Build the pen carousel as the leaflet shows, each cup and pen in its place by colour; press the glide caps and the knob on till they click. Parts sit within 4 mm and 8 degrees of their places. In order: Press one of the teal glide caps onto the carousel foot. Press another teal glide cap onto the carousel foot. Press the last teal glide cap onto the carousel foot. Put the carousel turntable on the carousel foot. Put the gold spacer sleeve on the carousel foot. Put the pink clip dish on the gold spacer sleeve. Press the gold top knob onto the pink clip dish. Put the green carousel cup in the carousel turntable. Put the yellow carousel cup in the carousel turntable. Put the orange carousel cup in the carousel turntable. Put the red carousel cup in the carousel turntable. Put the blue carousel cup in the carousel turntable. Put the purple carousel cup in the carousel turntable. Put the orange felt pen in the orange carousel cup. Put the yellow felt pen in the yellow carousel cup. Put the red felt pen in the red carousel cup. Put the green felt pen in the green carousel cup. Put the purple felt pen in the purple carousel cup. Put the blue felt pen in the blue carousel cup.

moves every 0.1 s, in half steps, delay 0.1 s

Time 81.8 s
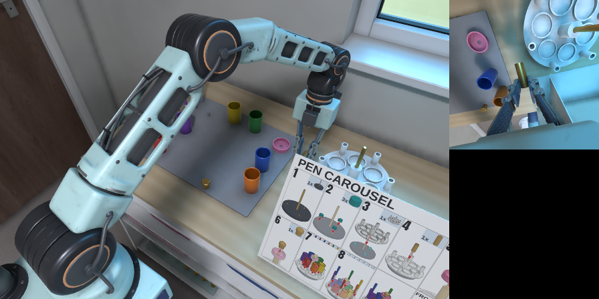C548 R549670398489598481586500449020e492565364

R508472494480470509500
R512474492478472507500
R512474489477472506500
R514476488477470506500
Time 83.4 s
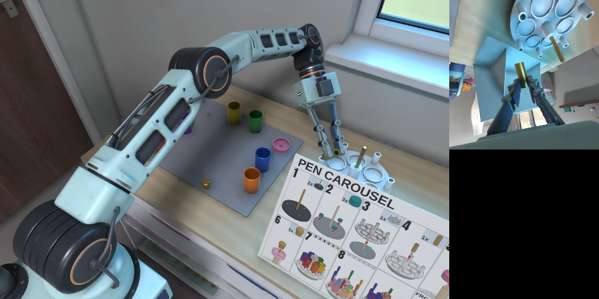C548 R565651389529562427593500537020e485585379

R527484504480470489500e459488518
R526482506482470488500e456488520
R527482511482470488500e460488515
R526482514482470488500
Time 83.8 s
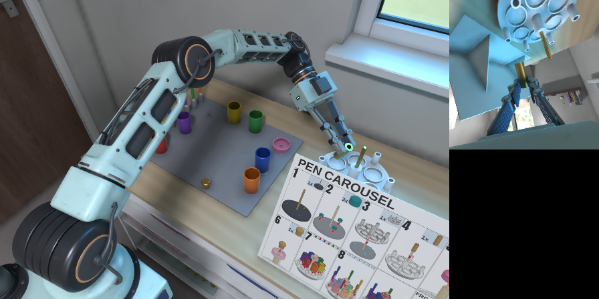C548 R570648389548549427584500555020e478583382

R529482514483470485500
R527482518484470484500
R528484520484470484500
R530486523486470483500
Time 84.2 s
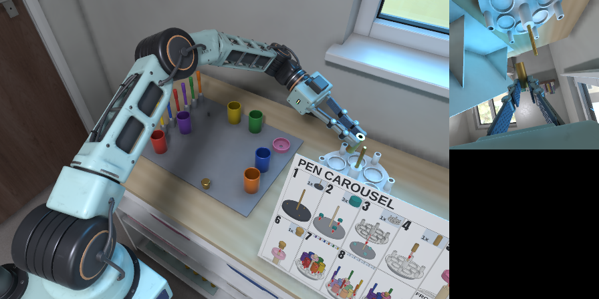C548 R576644392568534435569500572020e470581385

R531490525488470482500
R526502521489474483500
R521512517491476487500
R512512511496486491500
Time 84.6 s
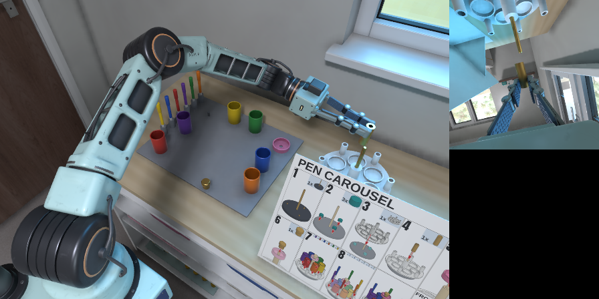C548 R583643397584519449552501585020e464584388

hold
R500500500500500500500
hold
hold
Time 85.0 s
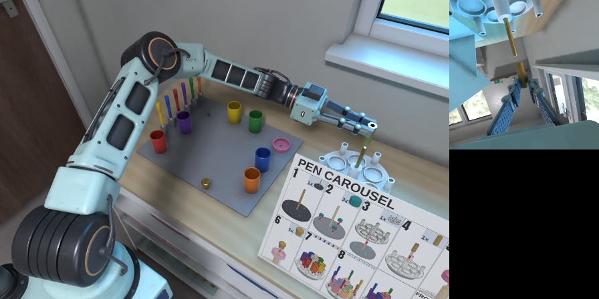C548 R584644399588514454547500589020e462586389

R501508494
R503516491
R503518493
R502514499
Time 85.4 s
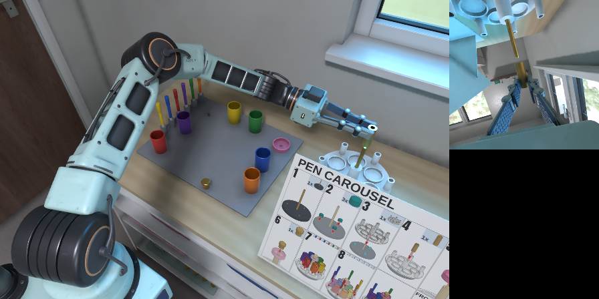C548 R585646397587514454547500588020e462587390

R500512500
R500512500
R500512500
R500512500
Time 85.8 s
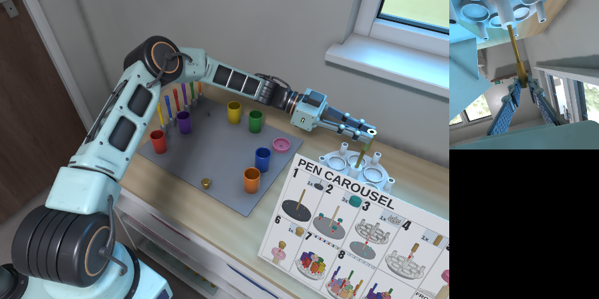C548 R585649397588514454547500588020e463589390

hold
hold
hold
R499512498
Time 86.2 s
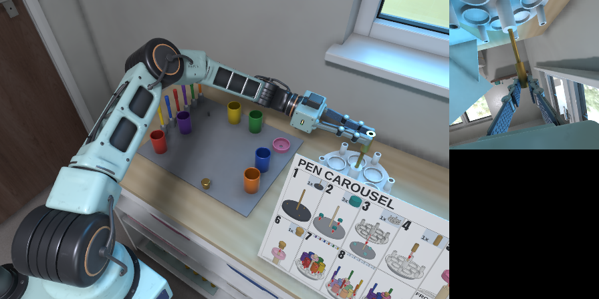C548 R585650397588514454547500588020e463590390

R499528498
R500542500
R500552500
R500556500
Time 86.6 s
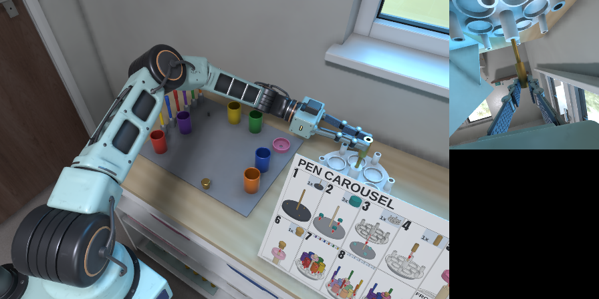C548 R585657397587514454547500588020e464594391

R500552500
R500542500
R500534500500500500510
R500518500500500500508
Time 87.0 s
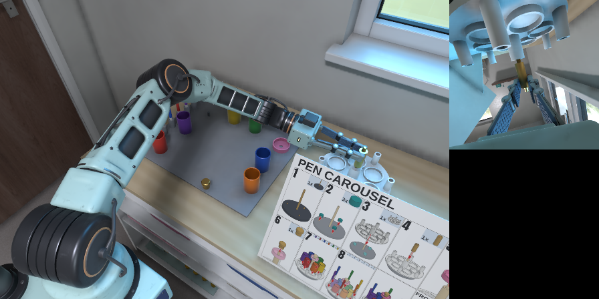C548 R585667397587514454547500588020e466603391

R500506500
hold
hold
hold
R500472500
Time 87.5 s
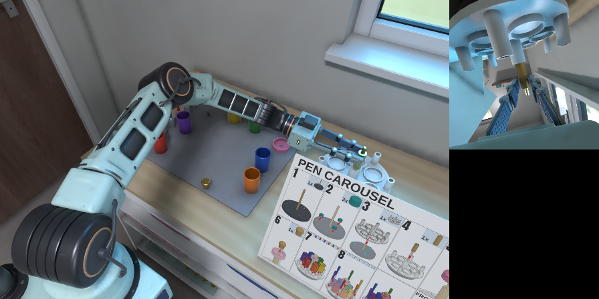C548 R585669397587514454547500588028e466605391

R500442500501500502500
R497420499507506510500
R497414499512512521500
R493416500516516528500
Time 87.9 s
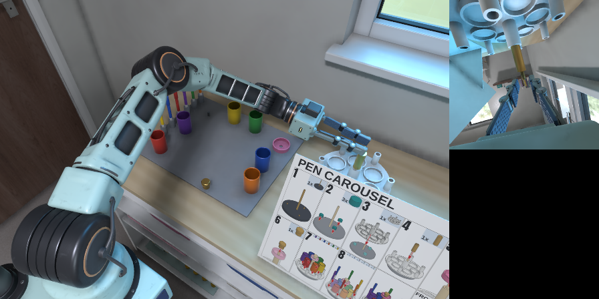C548 R584656397585520452549500587028e465595390

R487426502517516529500
R475442505518516526500
R464456508518516526500
R455486512520516525500
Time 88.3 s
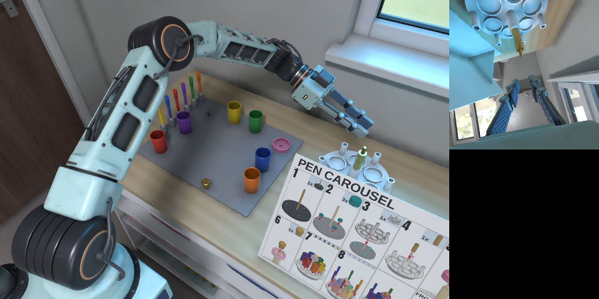C548 R580642398573543447559500581028e470575383

R451510514522518526500
R451530514522518526500
R457536512521516524505
R461540514521516524500
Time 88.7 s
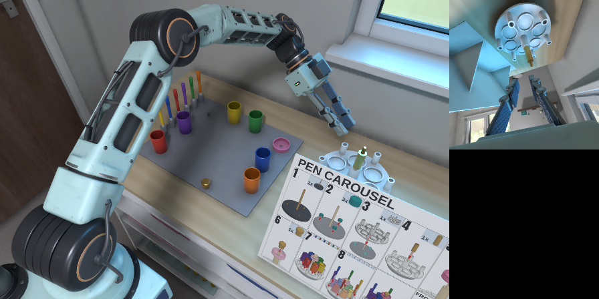C548 R569644401556565448568500573028e474568378

R464542515524516525513
R465542516526516524500
R467540520526516521514
R468540524526516521500
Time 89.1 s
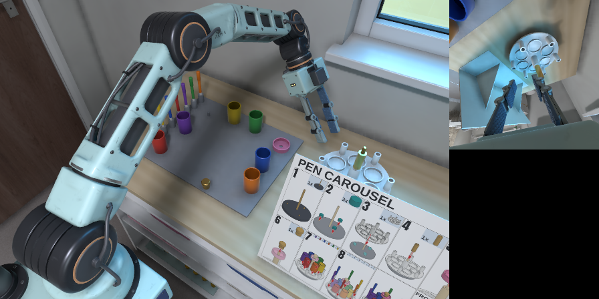C548 R561653405537582456577500564045e479568375

R471540525526516521514
R471540525528516520500
R470542527528516520510
R473542531530516519500
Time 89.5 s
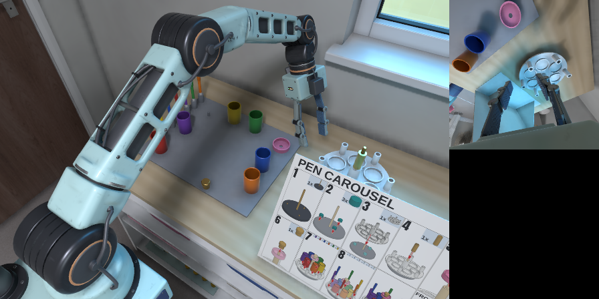C548 R555661410520593470584500555064e484567371

R475542534530516519500
R475540534530516516500
R474544537532516515500
R475544539532516515500
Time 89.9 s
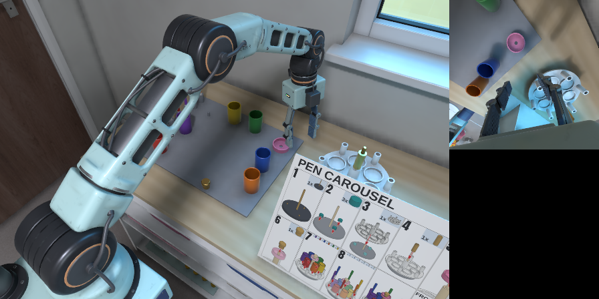C548 R549671418505599489590500544068e489567367

R475546541532516515500
R474548547532516512500
R473550550531514510500
R477546545526512509500
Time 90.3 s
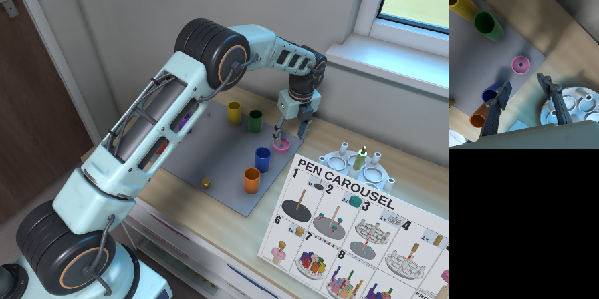C548 R544681428496599513595500532068e494567363

R483538536519510506500
R490520521511506502500
hold
hold
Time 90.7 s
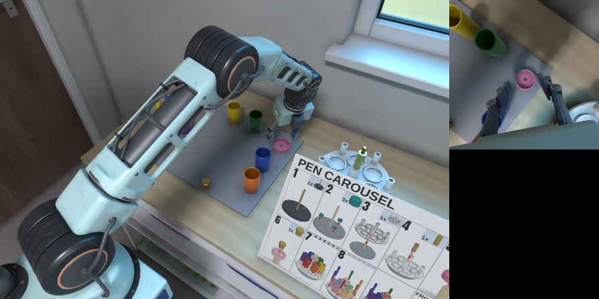C548 R540687434493597524596500526068e498570361

hold
R501518502
R502534503
R501536502
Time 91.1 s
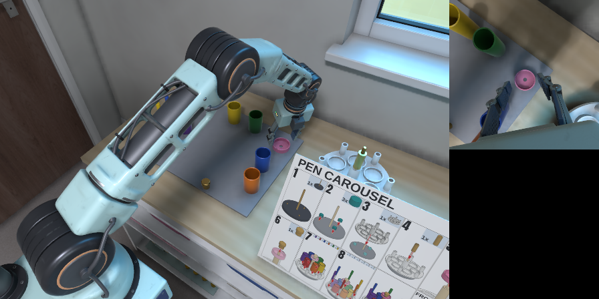C548 R541690434493597525596500526068e498571362

R501524502
R500514500
R500508500
hold
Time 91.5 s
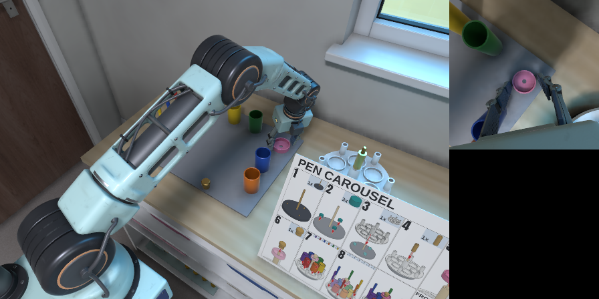C548 R541694434493597525596500526068e500575363

hold
R500500500501500502484
hold
R500502500
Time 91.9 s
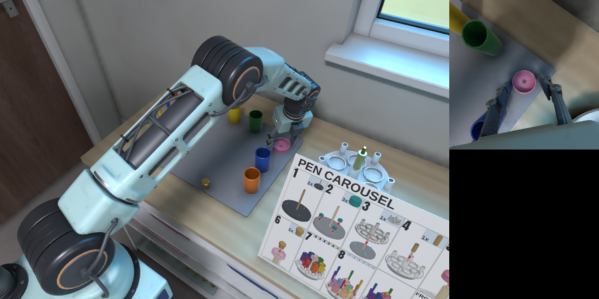C548 R541695434493597525596500526067e500575362

hold
hold
hold
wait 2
R500472500499502498500
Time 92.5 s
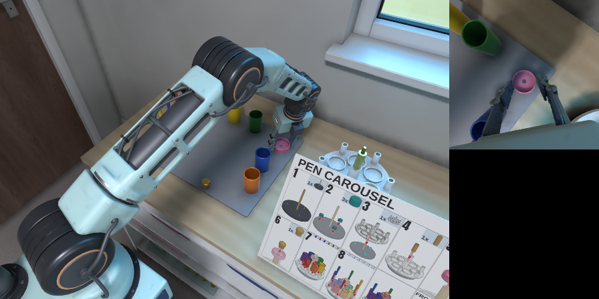C548 R541695434493597525596500526057e500575362

R503440498500508500500
R515410490500518500500e474442486
R527404479500526500500
R540404470500532500500
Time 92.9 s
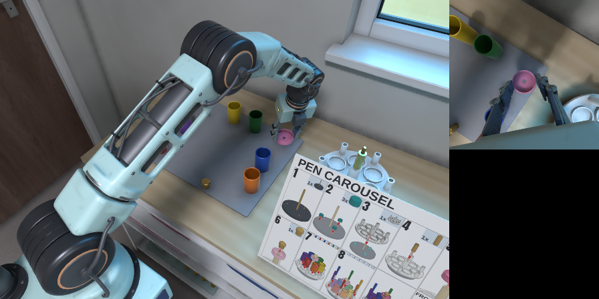C548 R543681433496596526599500517057e497568361

R554414458500536500500
R564426452498538501500
R567440449498536501500
R572450446500536500500
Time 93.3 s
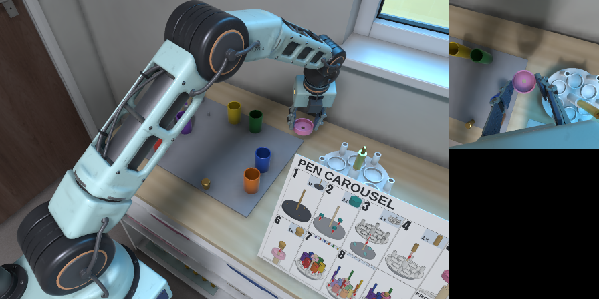C548 R555663424502597526600500490057e493557355

R577456443500538500500
R582462439500538500500
R582466439500536500500
R584464435499534498500
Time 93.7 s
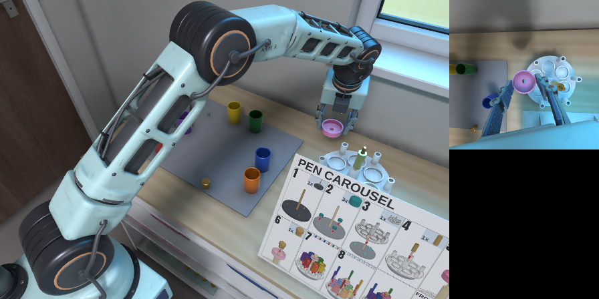C548 R572654411509597524593500463057e495555350

R579466439499530498500
R567472449502524499500
R547482463502514499500
R524490481499506498500
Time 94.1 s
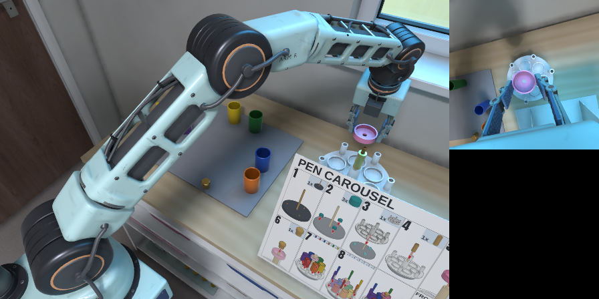C548 R588647398514597522583501444057e502558345

hold
hold
R500500500500500500500
R499500498
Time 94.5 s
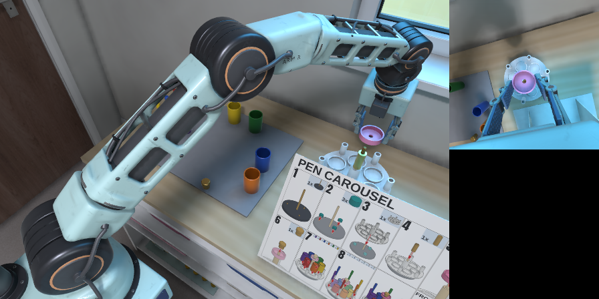C548 R589646398515597521583500444057e502559346

R492508491
R485516486
R488524489
R495526496
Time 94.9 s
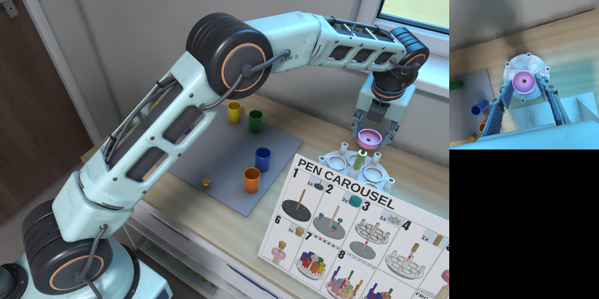C548 R587649395515597521583500444057e501557345

R498524501
R500518500
R500516500
R500518500
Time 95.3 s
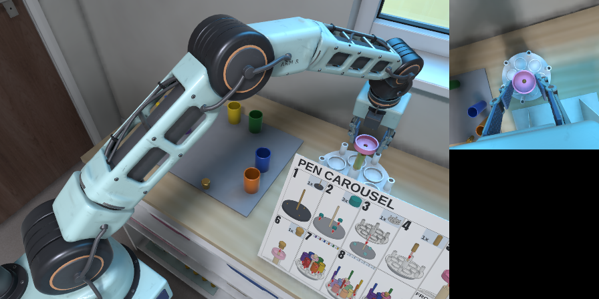C548 R587653395515597521583500444057e501558345

R500520500
R500522500
R500520500
R500516500
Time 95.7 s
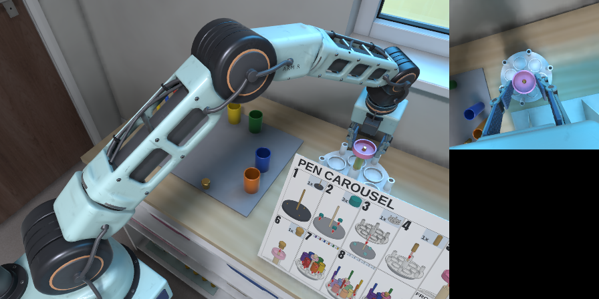C548 R587658395515597521583500444057e502559345

hold
R500502500
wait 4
R500502500
hold
hold
R500502500500500500510
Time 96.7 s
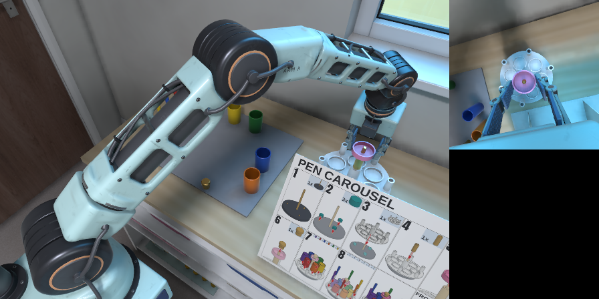C548 R587659395515597521583500444057e503560346

R500502500500500500507
hold
hold
R500484500
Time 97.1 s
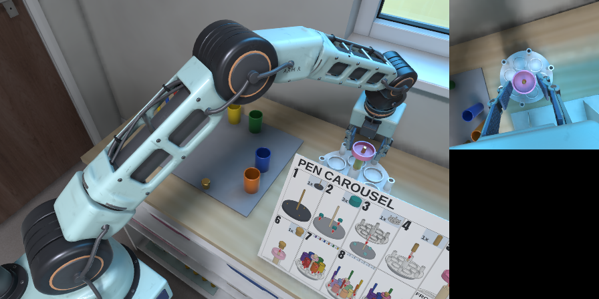C548 R587659395515597521583500444064e503560346

R498458501
R486436500
R461426500498500501500
R432440500e440438497
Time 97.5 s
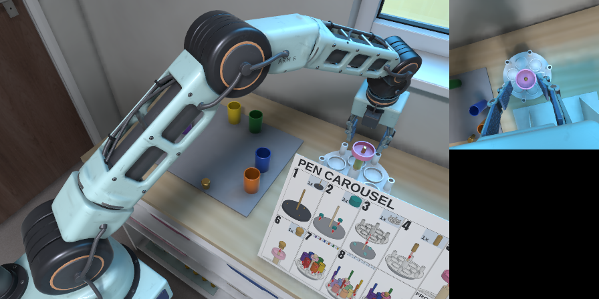C548 R585650395515597521583500444064e500556345

R408472500
R396504500497500502500
R395522499
R396532500
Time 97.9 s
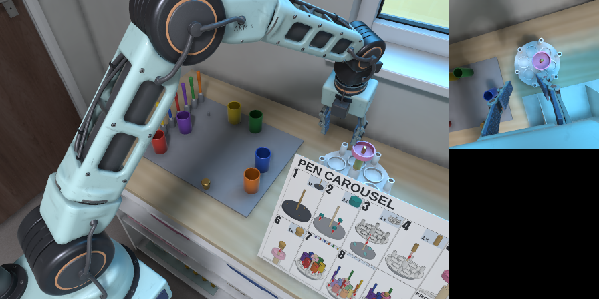C548 R565645396514597520582499443064e486542343

R398536499498500504500
R401540500498500504492
R401540500497500502500
R399540501497500502482
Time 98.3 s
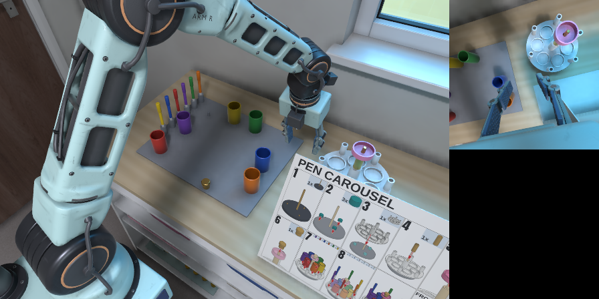C548 R543653395513597519582500443062e475535342

R399540501498500504500
R401542500498500504492
R401540500
R399540501497500502500
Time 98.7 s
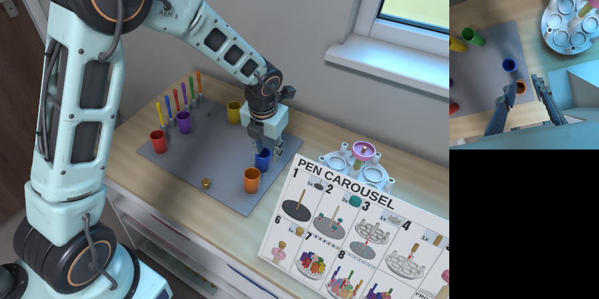C548 R521662395512598517582500443038e466532342

R399540501
R398542499498498504500
R401540500
R403542500497500502500
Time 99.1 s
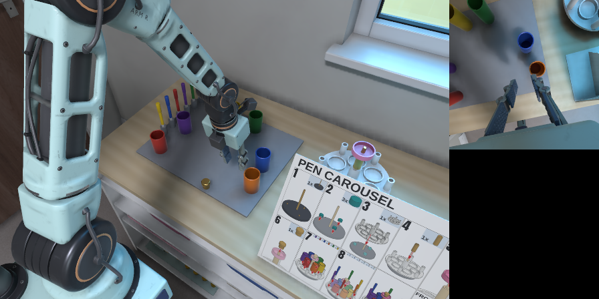C548 R499671395511598516583500444038e459531345

R403548500
R421548501
R448546499
R473534499499500503500
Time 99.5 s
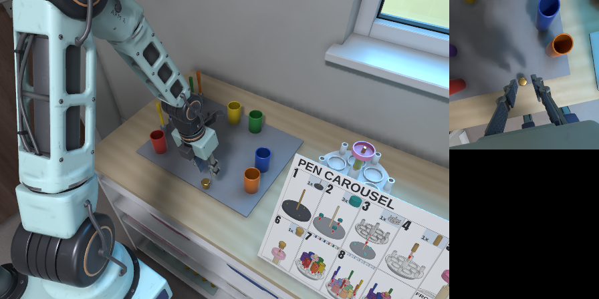C548 R480682395511598514582499443038e451534353

hold
R500502500
hold
hold
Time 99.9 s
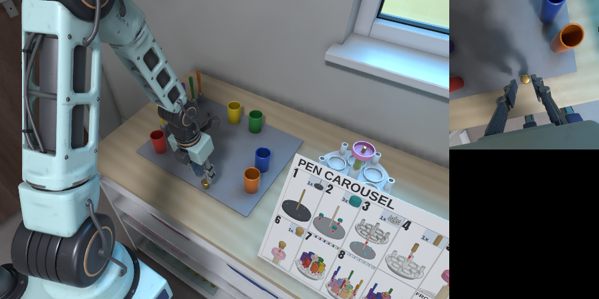C548 R478684395510598514582500443038e452535355

R500522500
R502542499
R504538499
R502520499
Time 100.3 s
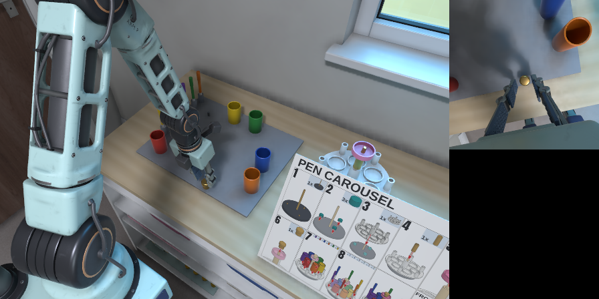C548 R479690395510599514582500443038e455538358

R499508498
R500504500
hold
hold
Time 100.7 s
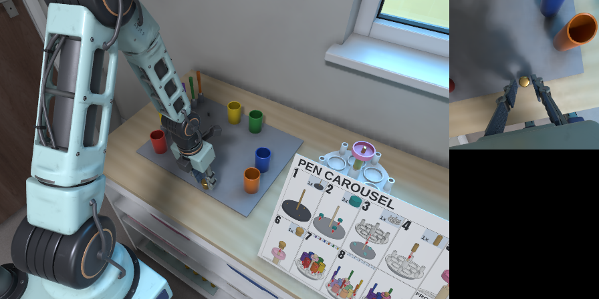C548 R479692395510599514582500443038e457540360

R500500500500500500462
hold
hold
hold
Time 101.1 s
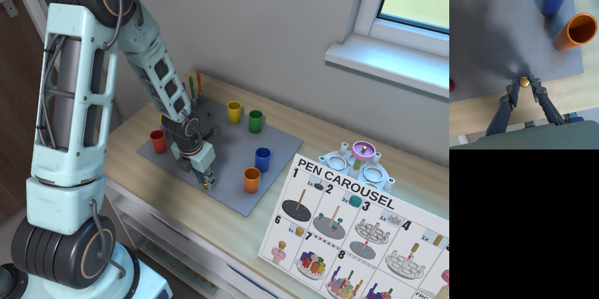C548 R479692395510599514582500443026e457540360

hold
hold
hold
hold
R500472500
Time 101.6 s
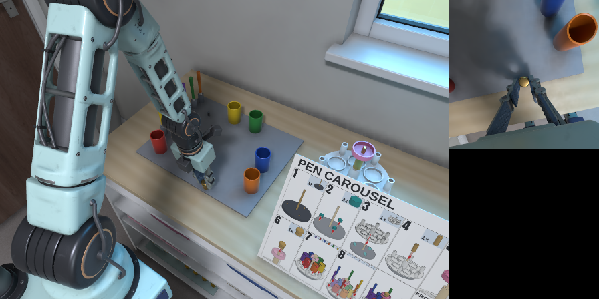C548 R479692395510599514582500443025e457540360

R504442499500502500500
R516418499500504500500
R532410500500506500500
R552410501500508500500
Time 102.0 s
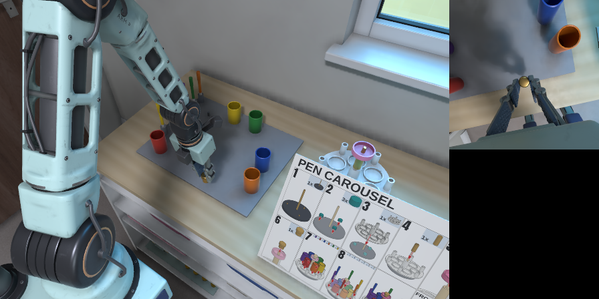C548 R480681395510598514582500442025e452533352

R570422500500508500500
R588438501497508499500
R595452501497510499500
R600462502500510500500e523508506
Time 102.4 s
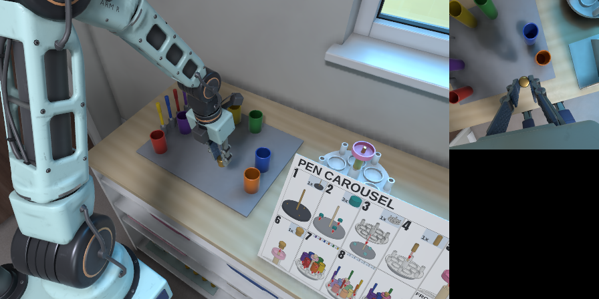C548 R495664395510599514578500438025e452528341

R603472502502510499500e529512514
R608476502501510497500
R605480501499510498500
R605482501500510500500
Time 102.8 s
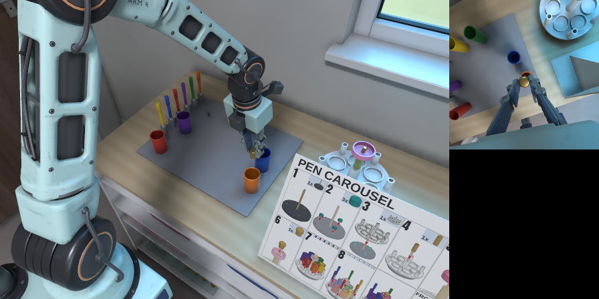C548 R517657396511599513573500432025e458530344

R608482502502510499500
R608482502501510497500
R605480501501510497500
R606480503501510497500
